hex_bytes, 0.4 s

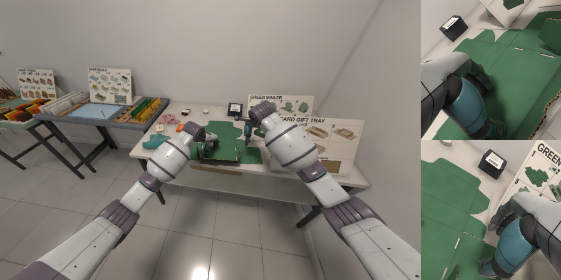R 213 532 617, -1 100 -4, 21 5 98, 62, tips 22 16 153, 30 99 155, 6 99 154. L 5 630 604, 1 100 0, -53 0 -85, 68, tips 22 -14 153, 30 -103 154, 6 -103 154. Base. Head 4 42. Camera 1433, 0 67 75, 100 0 0

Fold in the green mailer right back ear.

6AA9FAA7D8968099A67978008008008008008008008008007FA7F780E8008008006A7800800800800800800800800800800800800800800
